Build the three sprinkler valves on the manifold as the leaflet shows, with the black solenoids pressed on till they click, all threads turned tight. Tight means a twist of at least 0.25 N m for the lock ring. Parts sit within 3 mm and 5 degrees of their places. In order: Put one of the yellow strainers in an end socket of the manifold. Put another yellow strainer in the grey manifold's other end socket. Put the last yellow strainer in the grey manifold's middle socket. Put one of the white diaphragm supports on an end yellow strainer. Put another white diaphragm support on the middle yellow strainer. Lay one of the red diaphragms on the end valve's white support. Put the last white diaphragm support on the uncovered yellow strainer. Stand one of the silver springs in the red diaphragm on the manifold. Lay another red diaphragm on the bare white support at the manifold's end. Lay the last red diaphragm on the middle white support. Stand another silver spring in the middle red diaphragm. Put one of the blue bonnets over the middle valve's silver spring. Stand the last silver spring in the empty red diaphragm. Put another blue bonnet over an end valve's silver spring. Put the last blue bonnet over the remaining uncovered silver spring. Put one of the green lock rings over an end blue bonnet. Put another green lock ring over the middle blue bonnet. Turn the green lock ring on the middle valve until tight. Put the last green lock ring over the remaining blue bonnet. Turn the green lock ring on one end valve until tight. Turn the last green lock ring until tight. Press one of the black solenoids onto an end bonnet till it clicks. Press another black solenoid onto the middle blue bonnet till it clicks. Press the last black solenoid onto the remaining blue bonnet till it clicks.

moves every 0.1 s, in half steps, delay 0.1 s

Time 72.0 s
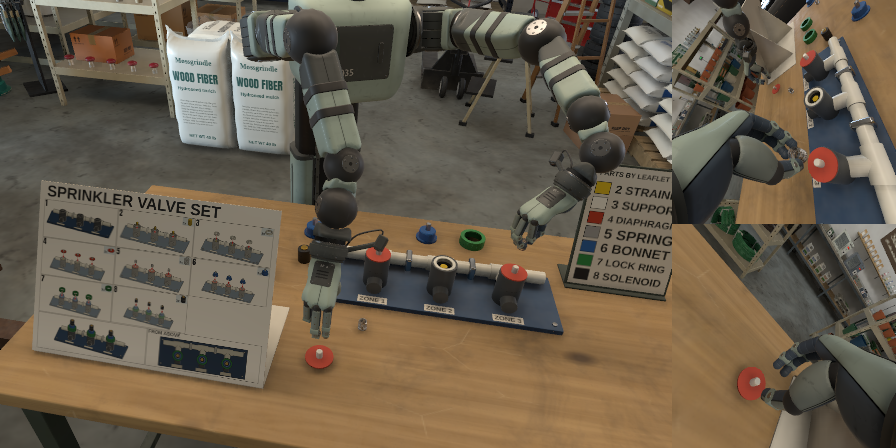C535 R503654393500600500477500403026t512520604i520558605m505559605r492534555e490555464 L597635434500600500591500541010t512472605i520448606m505452604r491466551e607561509

Lm500499501r500500501
Lt501498500
Lt501495499i499504499
L498500503t501494499m500501499r500500499
R499500502 Lt501496499
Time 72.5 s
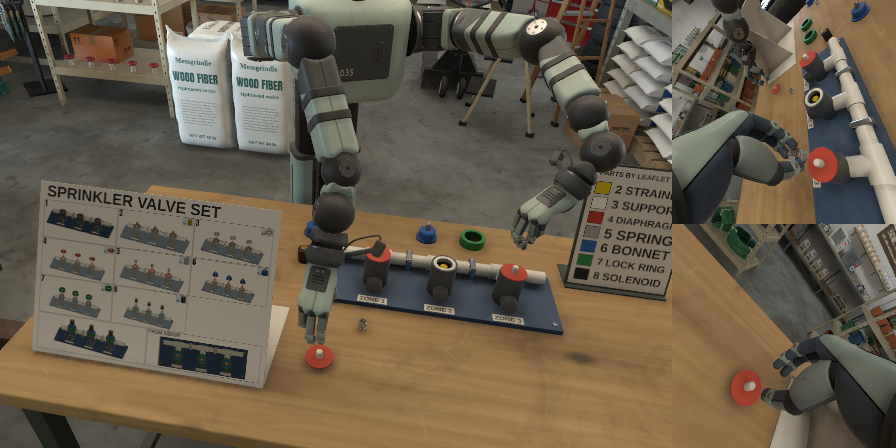C535 R502655393500600500476500403026t512520604i520558605m505559605r492534555e490556463 L597635435500600500591500541010t512473604i520448605m505451605r491466552e607561509

R499512502 Lt501497499i499503499
R500530504 Lt501498499m500499500
R500544504 Lt501498500m500499501r500500501
R499552502t500501500m500499500 Lt502496499i500504499
R499548502t500504500i500497500m500496500 Lt502493499i500505499m500502500
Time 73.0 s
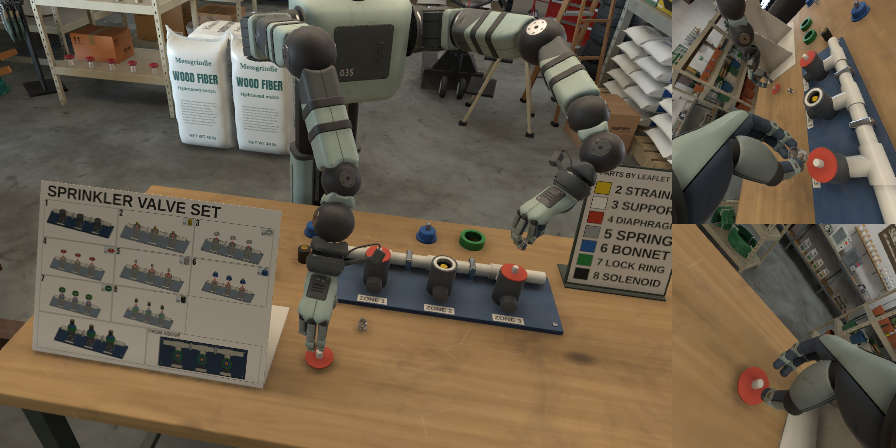C535 R503662393500600500476500403026t512520604i520558605m505559605r492534555e491564462 L597635435500600500591500541011t512473605i520448605m505450605r491466552e607561509

R498534503t500505500i500496500m500495500 Lm500502499r500499499
R498516503t500505500i500495500m500495500 Lt501496499i499504499m500501500
R498504503t500504500i500495500m500495500 Lt501498499m500499500r500500499
Rt500504500i500495500m500495500 Li499503499
Rt500504500i500495500m500495500 Lt501498499r500501501
